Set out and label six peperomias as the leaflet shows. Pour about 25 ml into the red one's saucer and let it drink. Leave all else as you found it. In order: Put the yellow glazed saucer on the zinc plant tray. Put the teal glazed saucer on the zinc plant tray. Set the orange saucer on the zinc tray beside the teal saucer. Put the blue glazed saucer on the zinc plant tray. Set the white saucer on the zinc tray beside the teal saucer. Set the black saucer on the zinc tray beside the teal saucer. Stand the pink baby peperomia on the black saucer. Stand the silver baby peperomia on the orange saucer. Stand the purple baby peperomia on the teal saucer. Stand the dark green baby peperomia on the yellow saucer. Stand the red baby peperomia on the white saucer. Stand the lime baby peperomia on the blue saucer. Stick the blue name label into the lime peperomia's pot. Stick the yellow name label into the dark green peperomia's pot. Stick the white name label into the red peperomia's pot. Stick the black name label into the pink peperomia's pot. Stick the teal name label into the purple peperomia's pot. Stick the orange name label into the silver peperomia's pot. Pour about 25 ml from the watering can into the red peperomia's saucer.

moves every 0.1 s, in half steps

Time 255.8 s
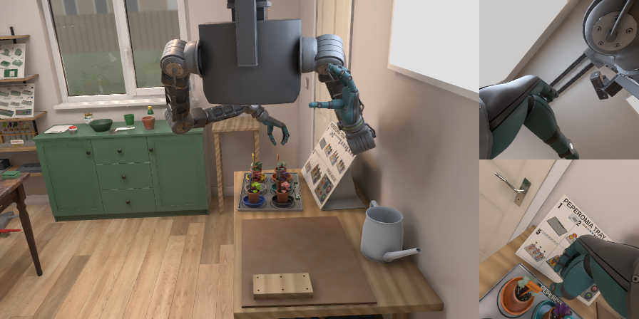C521 R538642682511599490599490505021t515529624i521565625m504565625r488565622e432598635 L554550522411458481456590508096t515512623i521394624m504394625r487393622e599590618

R500492494
hold
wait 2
B501500503
B503500509
B506501516
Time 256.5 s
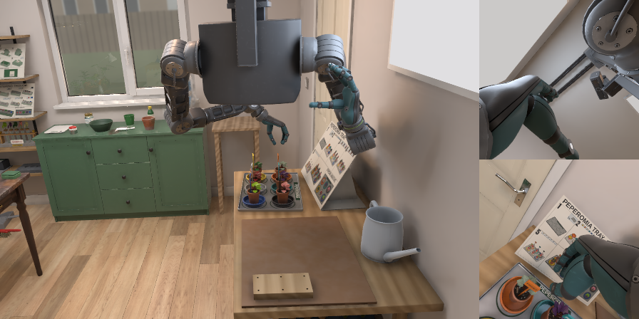C521 R537642681511599490599490506021t515529624i521565625m504565625r488565622e431598634 L554550522411458480456590508096t515512623i521394624m504394625r487393622e598590618

B509501523
B512501529
B515502535
B518502541
B521501548
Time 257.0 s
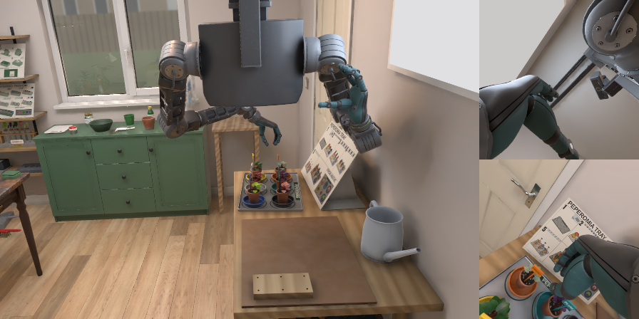C521 R527642678512599492598490517021t515529624i521565625m504565625r488565622e427598619 L561550521414459470456590503096t515512623i521394624m504394625r487393622e594590621

B524501554
B527501559
B530499563
B534497568
B537495573
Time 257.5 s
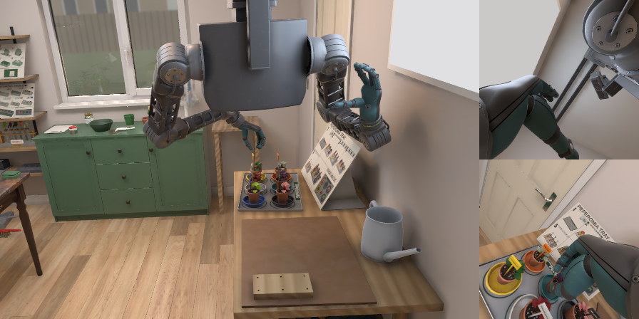C521 R506642666513599494592490537021t515529624i521565625m504565625r488565622e420598587 L573550520422459453456590494096t515512623i521394624m504394625r487393622e584590625

B540493577
B542490580
B545487583
B546484586
B547481588
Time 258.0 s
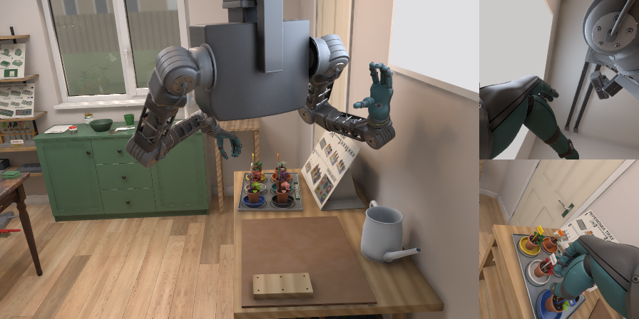C521 R478642639514599498578490562021t515529624i521565625m504565625r488565622e419598539 L584550517439459433460590482096t515512623i521394624m504394625r487393622e565590622

B547477590
B546473591
B545470591
B543468591
B540465591
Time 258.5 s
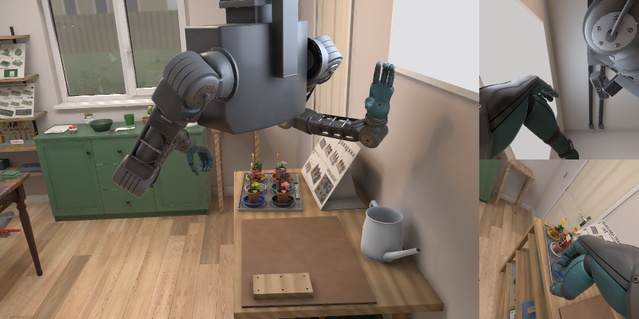C521 R451642598514599503554490583021t515529624i521565625m504565625r488565622e425598484 L589550516463459417467590470096t515512623i521394624m504394625r487393622e538590609

B537463590
B534462589
B530461587
B526461584
R498500500 B523462581
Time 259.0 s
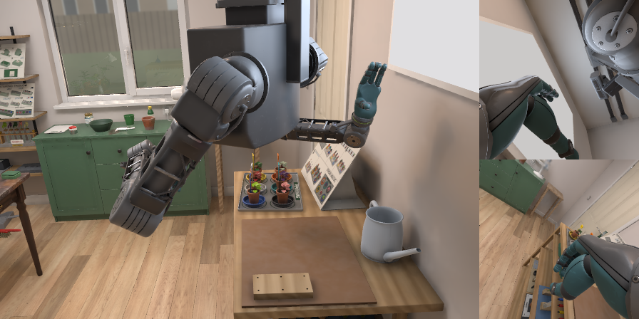C521 R428642550513599507526490596021t515529624i521565625m504565625r488565622e439598435 L585550515491459409478590461096t515512623i521394624m504394625r487393622e508590588

B519464578
B515465575
B512467570
B510470565
B508473560
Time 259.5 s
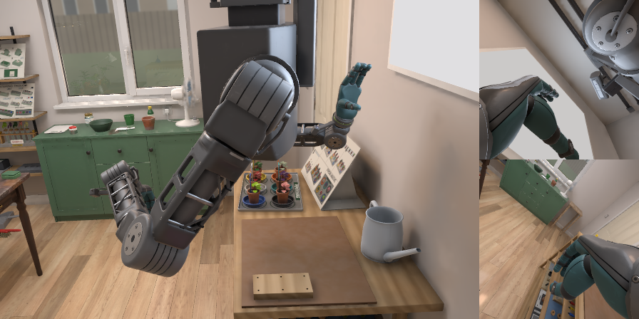C521 R416642509510599510501490599021t515529624i521565625m504565625r488565622e457598400 L577550515514458410489590457096t515512623i521394624m504394625r487393622e484590566

B505476555
B503478550
B503481544
B502484538
B501488531
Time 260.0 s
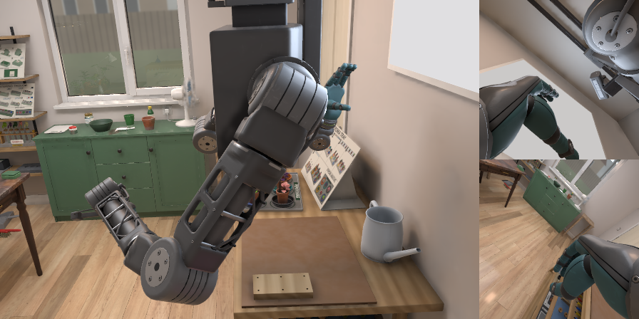C521 R412642482509599512484490598021t515529624i521565625m504565625r488565622e470598381 L569550515529458414497590456096t515512623i521394624m504394625r487393622e468590549

B500491525
B500493518
B500495512
hold
hold
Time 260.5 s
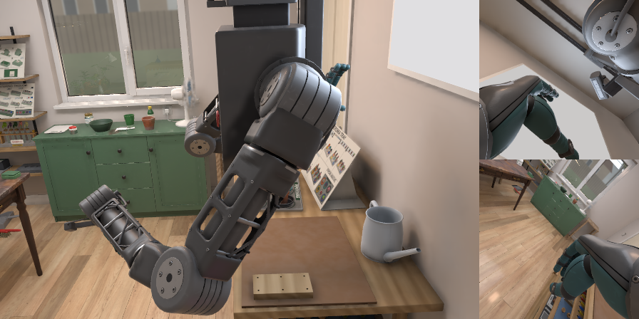C521 R411642473508599512478490597021t515529624i521565625m504565625r488565622e475598376 L565550516534458416499590455096t515512623i521394624m504394625r487393622e463590543

hold
hold
hold
Lt505497501i500497499m500499500
Lt534476501i501487494m500492499r500497499
Lt557446489i503478488m500478495r499488496
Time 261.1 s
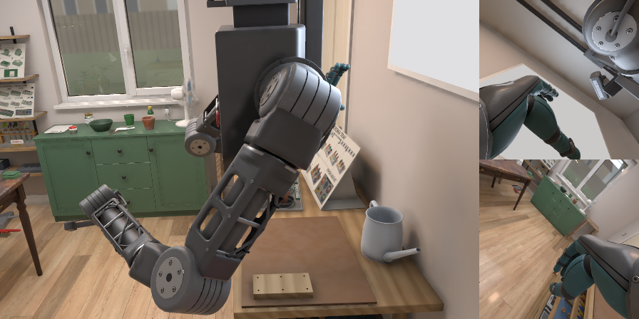C521 R411642473508599512478490597021t515529624i521565625m504565625r488565622e475598376 L565550516534458416499590455096t524507625i521391623m504392625r487393621e463590544

Lt554419469i505468477m500465486r497475488
Lt517410453i505474479m500468483r496472484
Lt486432460m500479486r496480486
Li501494494m500489491r498489491
Lt490489493i500500499m501496496r499496496
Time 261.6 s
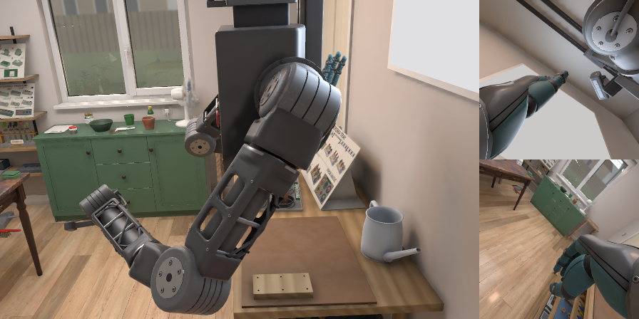C521 R411642473508599512478490597021t515529624i521565625m504565625r488565622e475598376 L565550516534458416499590455031t563401577i527360601m504352607r483361604e463590544

Lt496498501i499517510m501508505r500502501
Lt502503503i497541513m501533514r502520511
Lt501503503i497550505m500553510r503543511
Lt504505503i498540496m500551499r503552501
Lt504503500m500532494r502541492
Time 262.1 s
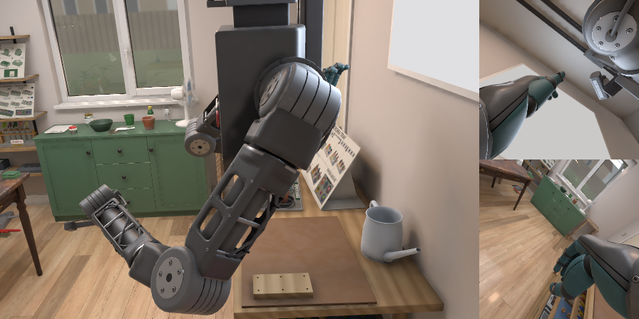C521 R411642473508599512478490597021t515529624i521565625m504565625r488565622e475598376 L565550516534458416499590455000t562402579i523411610m505401617r486401614e463590544

Lt503502500
Lt501501500i500504497m500505497
Lm500503498
L503508504499500506500
L508524511497500514500
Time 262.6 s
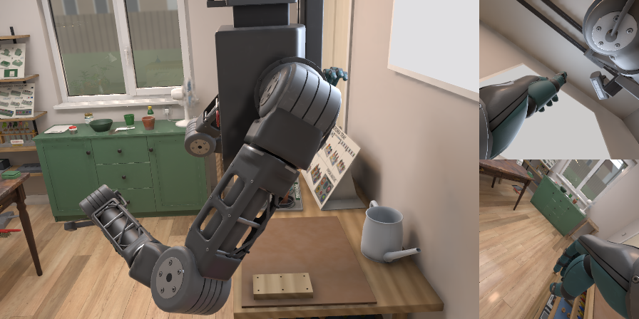C521 R411642473508599512478490597021t515529624i521565625m504565625r488565622e475598376 L566551516535459416498589455000t564404579i523420605m505416611r487421606e463590544

L514546521497500528500
L523568530496500540500
L527584536495500551500
L530592539492500556500
L531592540493502559500
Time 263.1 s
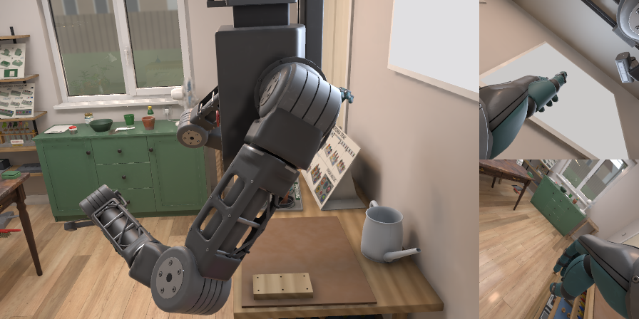C521 R411642473508599512478490597021t515529624i521565625m504565625r488565622e475598376 L572568523547470417467581452000t564404579i523420605m505416611r487421606e457582547

L533594541494502557500
L533594541494500557500e496474531
L533594541493500559500e500476531
L534592539493500559500e506474541
L533592541494500557500
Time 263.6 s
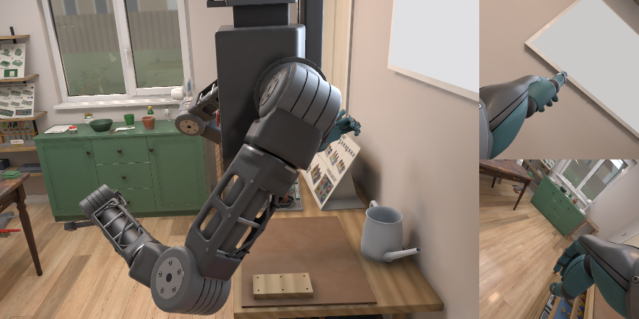C521 R411642473508599512478490597021t515529624i521565625m504565625r488565622e475598376 L581593534556493417431551449000t564404579i523420605m505416611r487421606e457575556

L533592541494500557500
L536592540493500559500
L536592540493500559500
L536594540494500557500
L535590538495500555500
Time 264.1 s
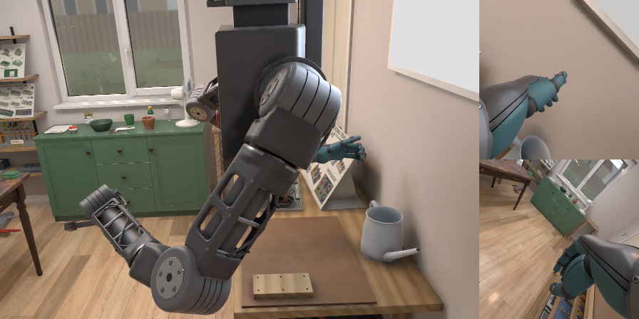C521 R411642473508599512478490597021t515529624i521565625m504565625r488565622e475598376 L590618544553516417415508447000t564404579i523420605m505416611r487421606e466568574

L536586536496500554500
L530572530495500547500
L522554522496500534500
L513532513499500520500
L506514505500500509500
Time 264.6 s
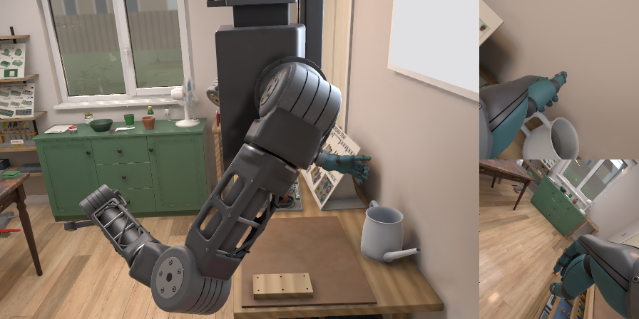C521 R411642473508599512478490597021t515529624i521565625m504565625r488565622e475598376 L596634551545531416418477448000t564404579i523420605m505416611r487421606e483562589

hold
hold
hold
L503508508494502490500
L508518520485504481500
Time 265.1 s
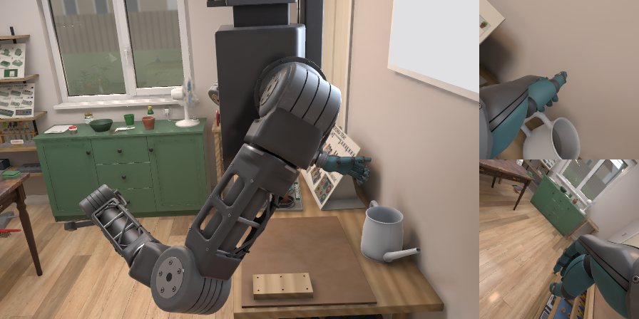C521 R411642473508599512478490597021t515529624i521565625m504565625r488565622e475598376 L597636552545527415417478449000t564404579i523420605m505416611r487421606e484563589

L516534535475506470500
L521542542469508460500e551594470
L522550540469508460500e560614452
L521554530471508463500e572612442
L520558523476508468500e589600437
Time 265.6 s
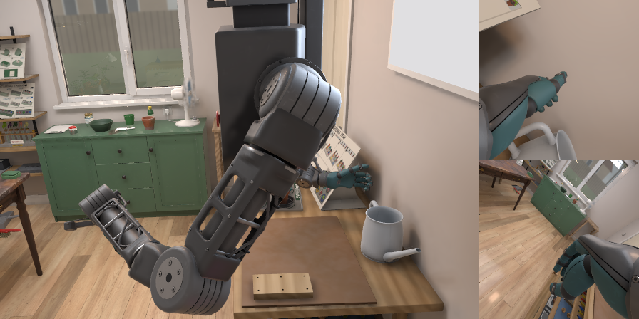C521 R411642473508599512478490597021t515529624i521565625m504565625r488565622e475598376 L602646562541491409409493459000t564404579i523420605m505416611r487421606e497585580

L520566510482506478500
L517576493488504487500
L512572486494502495500
L510560485497500496500
L504538491
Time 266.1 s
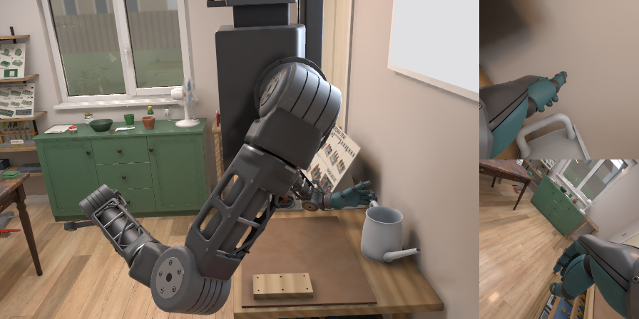C521 R411642473508599512478490597021t515529624i521565625m504565625r488565622e475598376 L605661561538480410408499462000t564404579i523420605m505416611r487421606e520602564

hold
hold
hold
L503502499
L506504487502500501500
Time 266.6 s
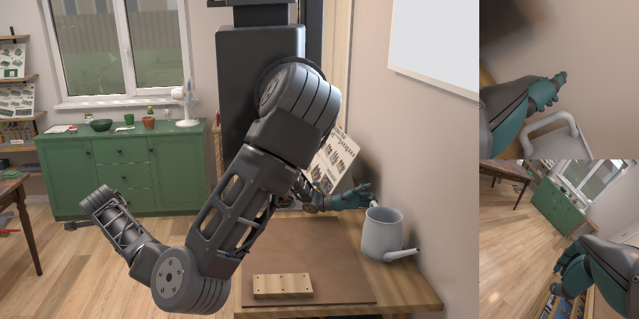C521 R411642473508599512478490597021t515529624i521565625m504565625r488565622e475598376 L605662560538480410408499461000t564404579i523420605m505416611r487421606e523603562

L513508473
L521510459501500503500
L525512450503500504500
L517508453
L509504460
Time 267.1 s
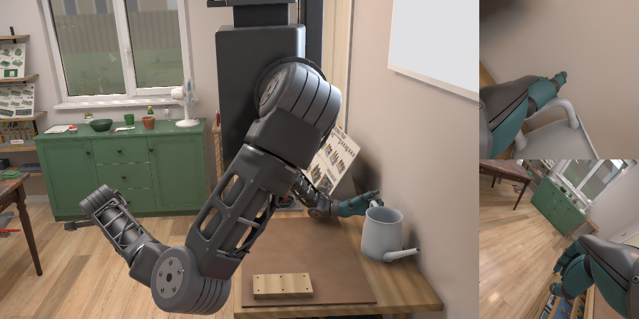C521 R411642473508599512478490597021t515529624i521565625m504565625r488565622e475598376 L609665550538483409408498462000t564404579i523420605m505416611r487421606e522604560

L505500467
L504500473
L501500485
hold
hold
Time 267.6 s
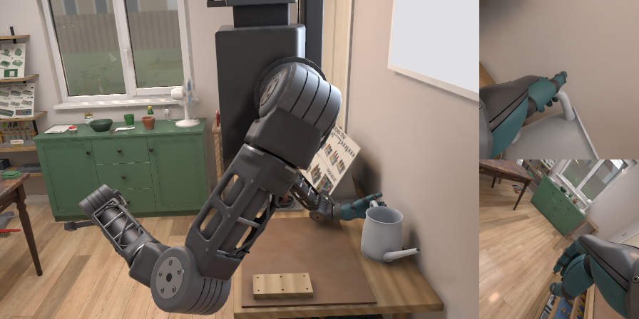C521 R411642473508599512478490597021t515529624i521565625m504565625r488565622e475598376 L610665545538483409408498462000t564404579i523420605m505416611r487421606e520605559

Li499513493m500514492r501514492
hold
Li500512492m500514492r501513492
Li500510491m500512490r500511490
Li500509491m500511490r500510490
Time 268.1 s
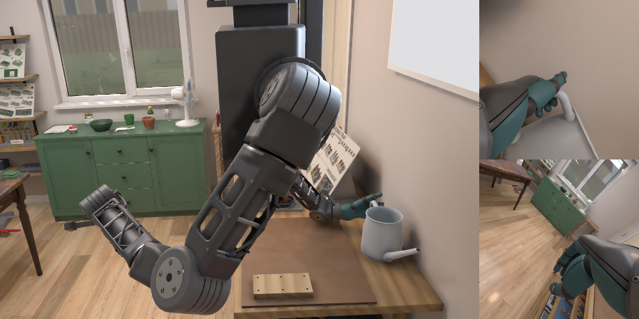C521 R411642473508599512478490597021t515529624i521565625m504565625r488565622e475598376 L610665545538483409408498462000t564404579i523437593m505435598r487440593e520605559

Li500508490m500509489r500508489
Li500507490m500507489r501506489
Li500506490m500506489r500499501
Li500506489m500507488
Li500506489m500507488r500497506
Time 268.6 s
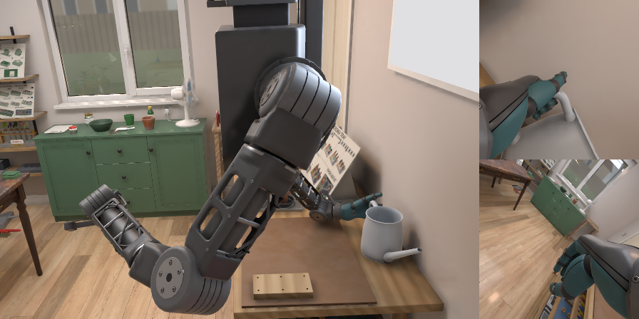C521 R411642473508599512478490597021t515529624i521565625m504565625r488565622e475598376 L610665545538483409408498462000t564404579i523447577m505447581r487444588e520605559

Li500505489m500506488
Li500499500m501500500r500501499
Lt499499500i500500499m500500499r500502498
Lt497498500i500500499m500500499r500502497
Lt495498499i500500498m500500498r500502497
